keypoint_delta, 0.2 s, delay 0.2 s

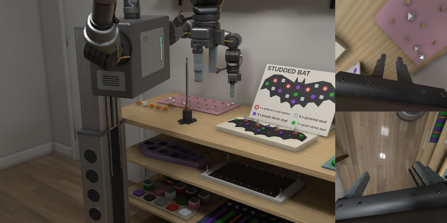R 97 228 1095, 0 100 0, 38 0 92, 110. L 335 577 2179, 0 100 0, 13 0 99, 26. Base. Camera 679, -1 29 96, 100 2 0

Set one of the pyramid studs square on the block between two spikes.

L491518580489500502514500502 B500500500
